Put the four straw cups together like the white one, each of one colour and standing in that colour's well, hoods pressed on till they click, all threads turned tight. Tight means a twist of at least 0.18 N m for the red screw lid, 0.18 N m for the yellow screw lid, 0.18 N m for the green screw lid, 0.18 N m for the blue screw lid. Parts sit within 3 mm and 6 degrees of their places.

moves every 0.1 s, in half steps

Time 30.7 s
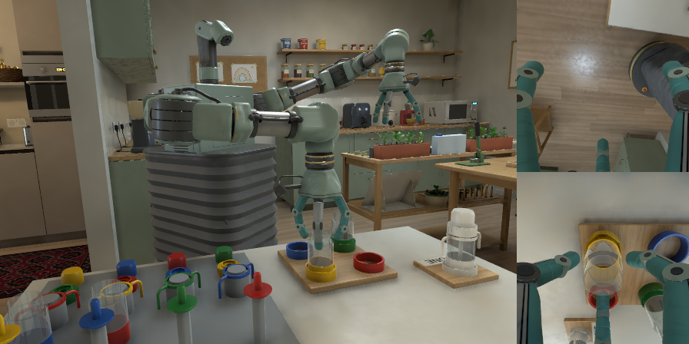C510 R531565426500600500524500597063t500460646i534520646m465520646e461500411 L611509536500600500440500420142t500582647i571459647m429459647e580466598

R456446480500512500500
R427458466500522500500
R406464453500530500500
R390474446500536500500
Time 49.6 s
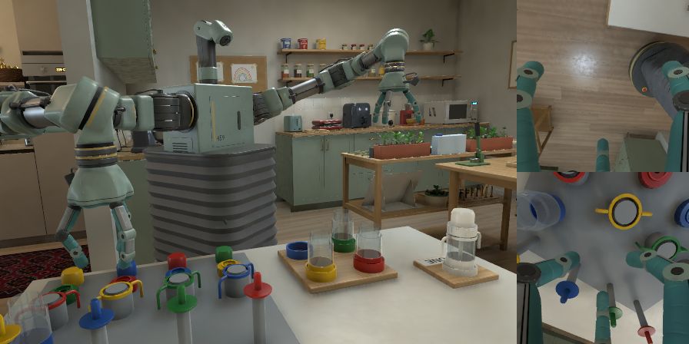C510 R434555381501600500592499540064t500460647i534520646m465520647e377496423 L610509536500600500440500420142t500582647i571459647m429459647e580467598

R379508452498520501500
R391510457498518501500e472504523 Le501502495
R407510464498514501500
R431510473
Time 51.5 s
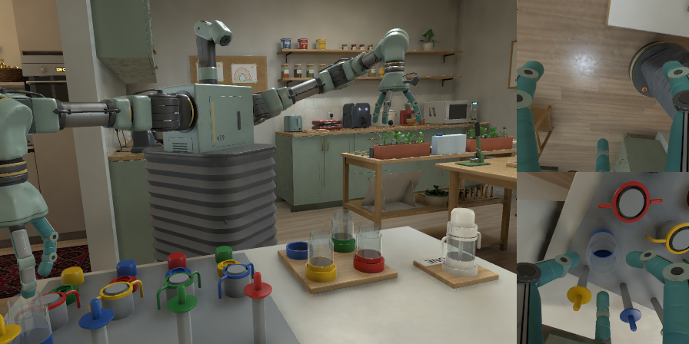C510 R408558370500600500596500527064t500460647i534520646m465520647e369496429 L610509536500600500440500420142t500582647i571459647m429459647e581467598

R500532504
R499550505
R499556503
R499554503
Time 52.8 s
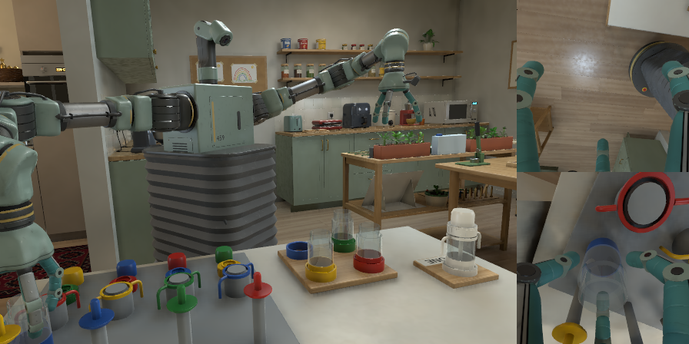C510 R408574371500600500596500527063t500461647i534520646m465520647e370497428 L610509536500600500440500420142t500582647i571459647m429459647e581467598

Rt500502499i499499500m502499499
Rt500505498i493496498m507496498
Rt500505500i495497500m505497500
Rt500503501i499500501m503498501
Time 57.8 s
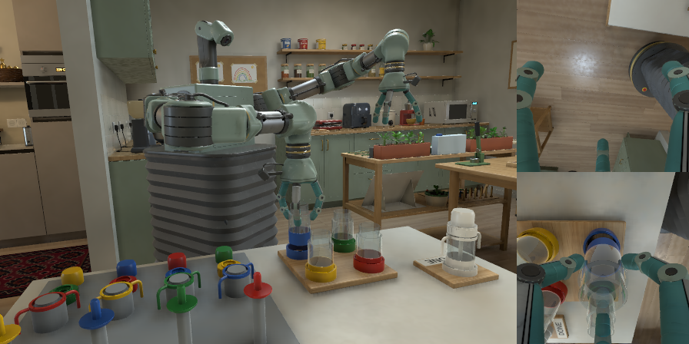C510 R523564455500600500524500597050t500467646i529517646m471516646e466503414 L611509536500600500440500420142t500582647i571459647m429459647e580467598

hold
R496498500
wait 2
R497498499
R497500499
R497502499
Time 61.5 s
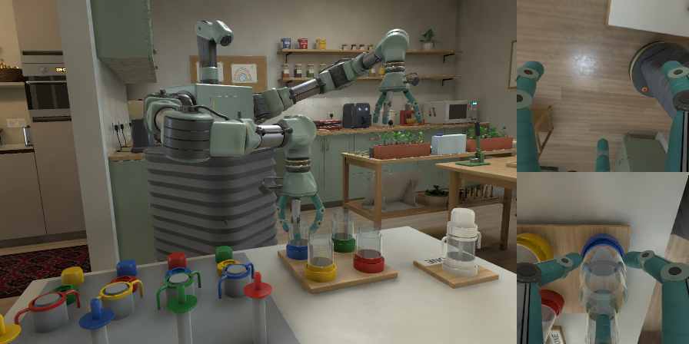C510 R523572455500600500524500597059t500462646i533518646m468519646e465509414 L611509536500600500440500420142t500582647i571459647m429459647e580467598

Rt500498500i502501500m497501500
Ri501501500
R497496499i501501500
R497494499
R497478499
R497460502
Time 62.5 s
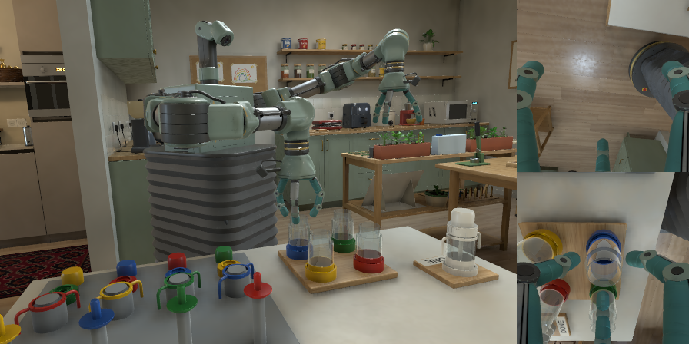C510 R522560454500600500524500597063t500461646i535519646m466520646e464501413 L611509537500600500440500420142t500582647i571459647m429459647e580467598

R433470433
R416488415500494500500
R407504404500494500500
R405516400500492500500
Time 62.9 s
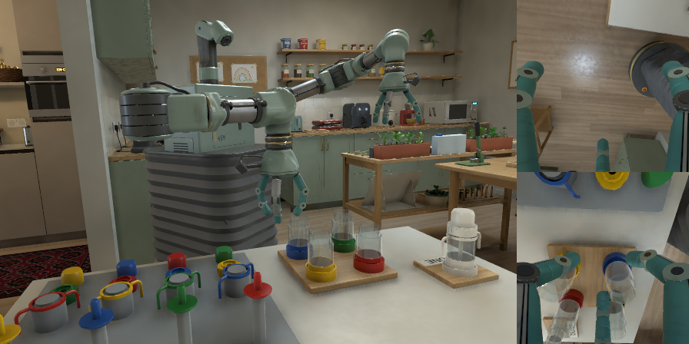C510 R509557440501600500520500598063t500461646i535519646m466520646e446498407 L611509536500600500440500420142t500582647i571459647m429459647e580467598

R407524404
R409530407498494501500
R419534417498494501500
R432534431
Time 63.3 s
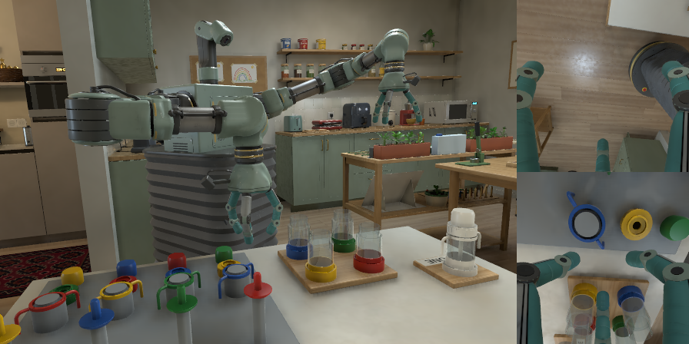C510 R493563423500600500517500599063t500461646i535519646m466520646e424499406 L611509536500600500440500420142t500582647i571459647m429459647e580467598

R449530449500496500500
R464524466
R480514482
R491506493
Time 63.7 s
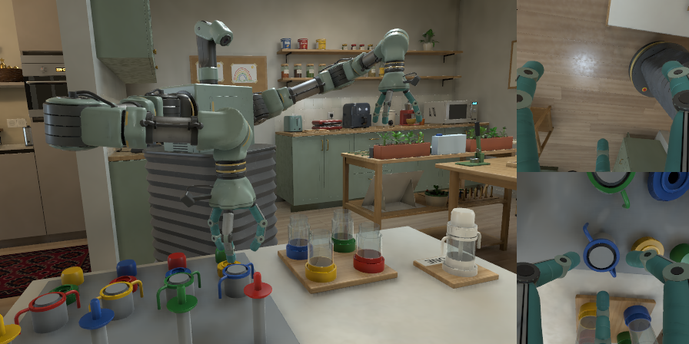C510 R485568416500600500515500599063t500461646i535519646m466520646e416501407 L611509536500600500440500420142t500582647i571459647m429459647e580467598

hold
hold
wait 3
R499496503
R500496504
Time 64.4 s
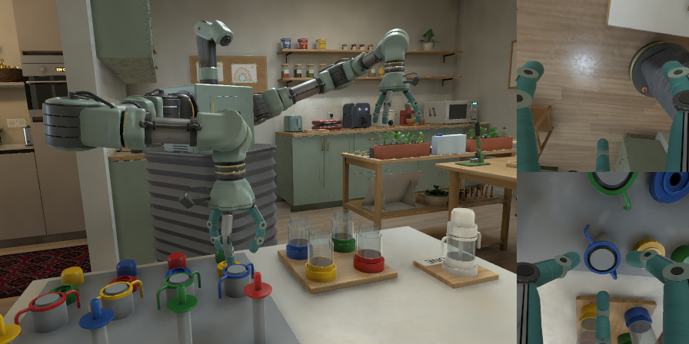C510 R485568415500600500515500599063t500461646i535519646m466520646e415501407 L611509536500600500440500420142t500582647i571459647m429459647e580467598

hold
hold
hold
R500514500
R500530500
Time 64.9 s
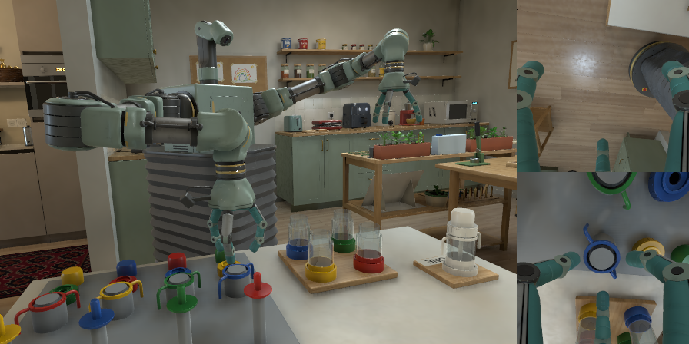C510 R486568416500600500515500599063t500461646i535519646m466520646e416501407 L611509536500600500440500420142t500582647i571459647m429459647e580467598

R500544500
R498542501
R498536501
R498526501
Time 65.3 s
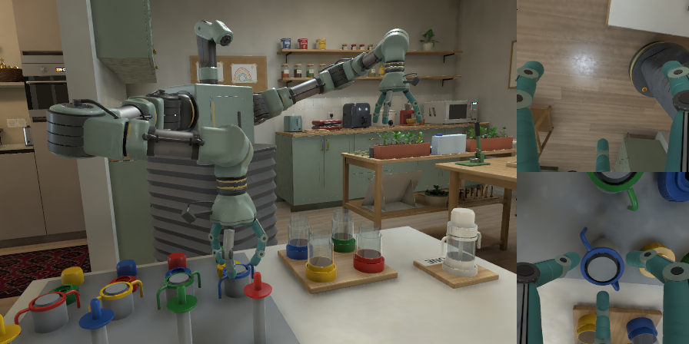C510 R486576415500600500515500599063t500461646i535519646m466520646e416504407 L611509536500600500440500420142t500582647i571459647m429459647e580467598

hold
R498504501
hold
hold
Rt500507500i493496500m507496500
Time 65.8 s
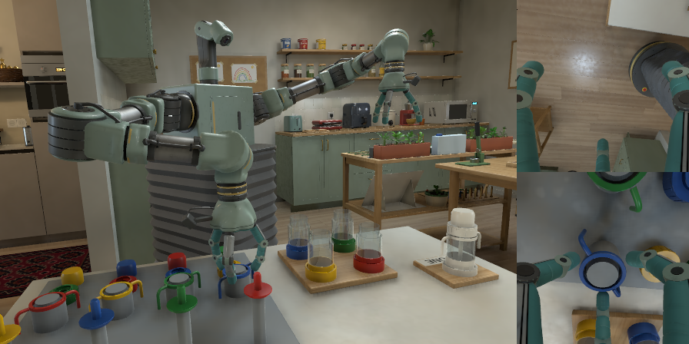C510 R486578415500600500515500599063t500461646i535519646m466520646e417505407 L611509536500600500440500420142t500582647i571459647m429459647e580467598

Rt500501500i497499500m502499500
Rt500505499i493496498m507496498
Rt500502500i497499499m503498499
Rt500506499i492496498m508495498
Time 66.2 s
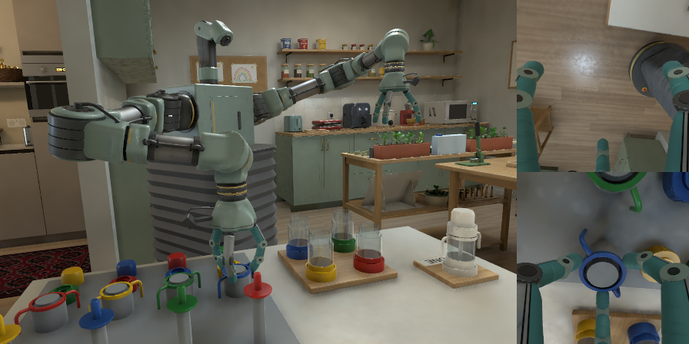C510 R486578415500600500515500599055t500464646i531517646m469517646e417505407 L611509536500600500440500420142t500582647i571459647m429459647e580467598

Rt500510498i487493497m513493497
Rt500511497i486492496m514493496
hold
hold
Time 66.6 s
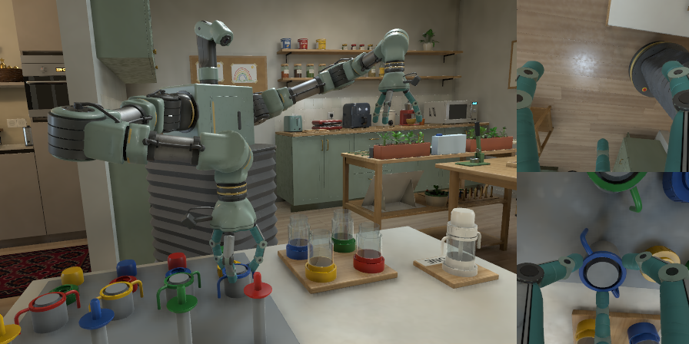C510 R486578415500600500515500599052t500465646i530517646m470517646e417505407 L611509536500600500440500420142t500582647i571459647m429459647e580467598

R499476503
R500452504500502500500
R511420515497510499500e511466496
R522404529496518498500e522460494
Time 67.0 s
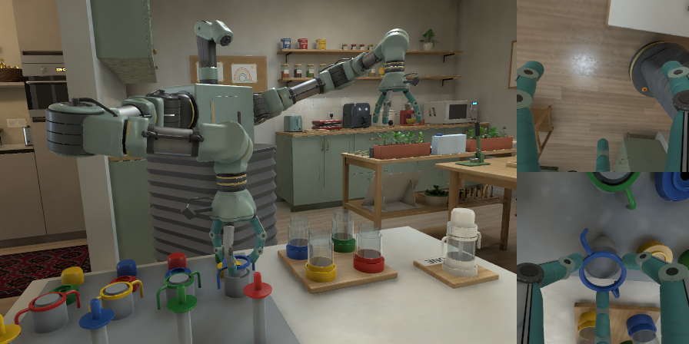C510 R486571416501600500517500599052t500465646i530517646m470517646e416503407 L611509536500600500440500420142t500582647i571459647m429459647e580467598

R541398550493524495500
R556406567491528493500
R571420581491530493500
R579436591493530495500
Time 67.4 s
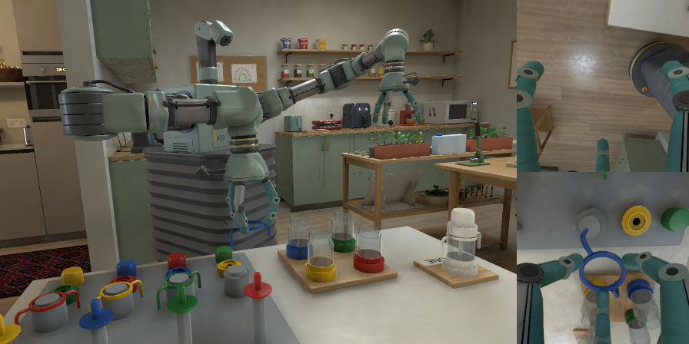C510 R493557424503600495530504595052t500465646i530517646m470517646e426496406 L611509536500600500440500420142t500582647i571459647m429459647e580467598

R584454597493530495500
R586468600493530495500
R586486600493530495500
R583504598493530495500
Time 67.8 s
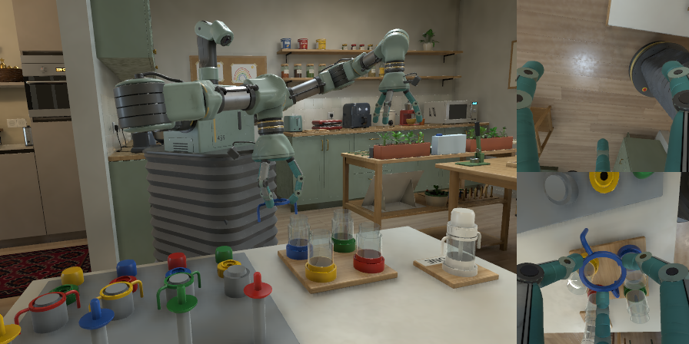C510 R511549443505599489549507587052t500465646i530517646m470517646e451494408 L611509536500600500440500420142t500582647i571459647m429459647e580467598

R570528584493526495500
R554542565494522497500
R532546539495516499500
R515540521
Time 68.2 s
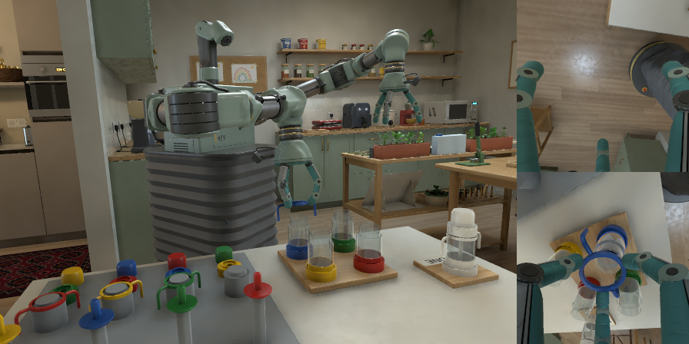C510 R522555455504599484562510578052t500465646i530517646m470517646e470498415 L611509537500600500440500420142t500582647i571459647m429459647e580467598

R504526507
R498512501501500497500
hold
hold
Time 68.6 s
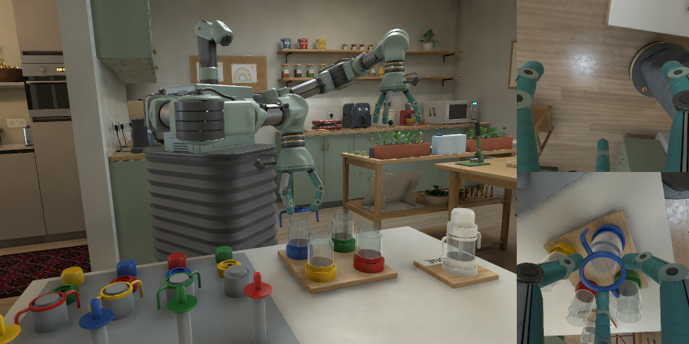C510 R523558456505598483563510577052t500465646i530517646m470517646e471501416 L611509536500600500440500420142t500582647i571459647m429459647e580467598

hold
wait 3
R495498499
hold
hold
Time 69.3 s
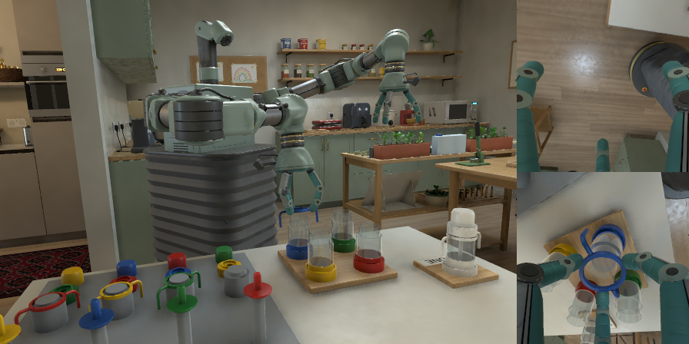C510 R522558456505598483563510577052t500465646i530517646m470517646e470501415 L611509536500600500440500420142t500582647i571459647m429459647e580467598

hold
hold
R498502501500498500500
R498506501i488492496m514494496
R497508499498496501500
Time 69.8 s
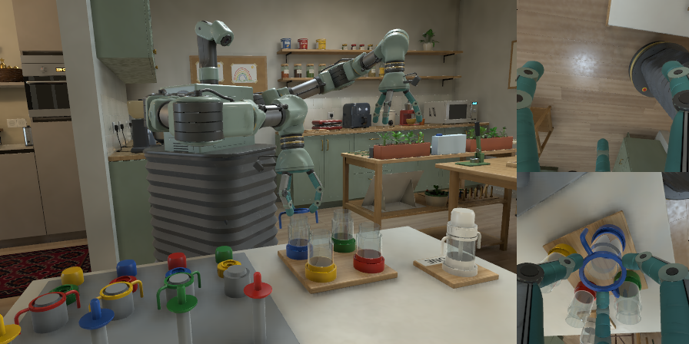C510 R522559456505598483562510578052t500466646i530517646m471517646e470502415 L611509536500600500440500420142t500582647i571459647m429459647e580467598

R497508499498496501500
R497508499500494500500
R500508500500494500500
R499506498
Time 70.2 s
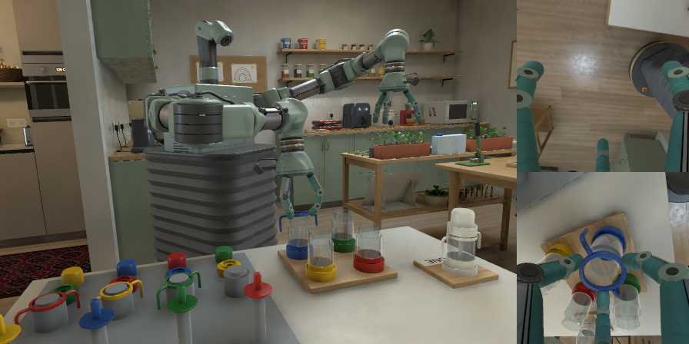C510 R522561456505598483560511580052t500465646i530516646m471517646e470503415 L611509536500600500440500420142t500582647i571459647m429459647e580467598

R500502496
R499500494
R499500494503500501500
R499500494511500503500
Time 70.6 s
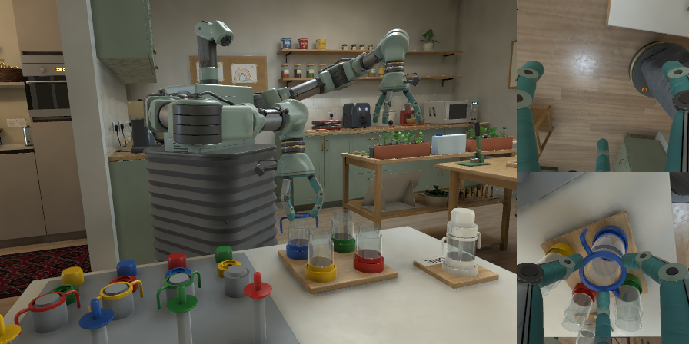C510 R523562455505599484559510580052t500465646i530516646m471517646e470503415 L611509536500600500440500420142t500582647i571459647m429459647e580467598

R499502494519500505500
R500504496522500506500
R498506497522500506500
R497508499516500504500
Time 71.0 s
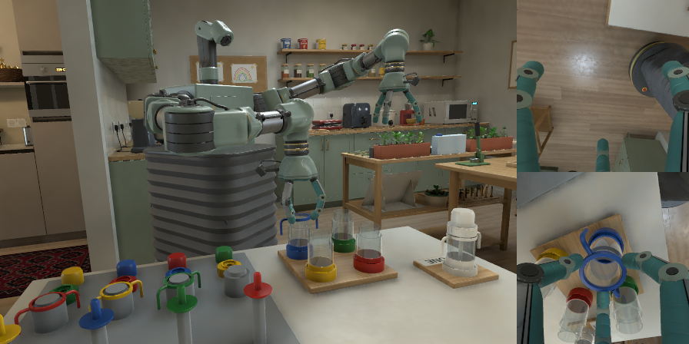C510 R523563454501600496559502581052t500465646i530516646m471517646e467506414 L611509536500600500440500420142t500582647i571459647m429459647e580467598

R497510502
R497512502
R498512501
R498512501
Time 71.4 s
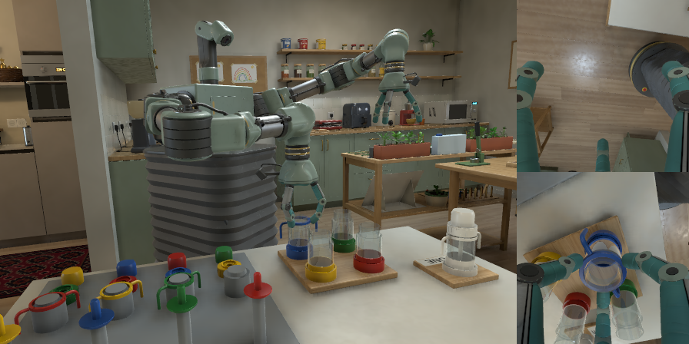C510 R523565455500600499559501581052t500465646i530516646m471517646e466508414 L611509536500600500440500420142t500582647i571459647m429459647e580467598

R498510501
R497510499503500501500
R497510499
hold
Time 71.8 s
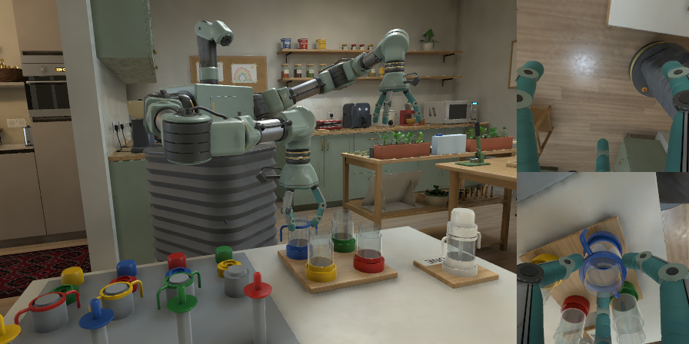C510 R523567455500600500559500581052t500466646i530516646m471517646e465510414 L611509536500600500440500420142t500582647i571459647m429459647e580467598

R497498499
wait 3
R497498502i487494496m513493496
hold
Rm512493496
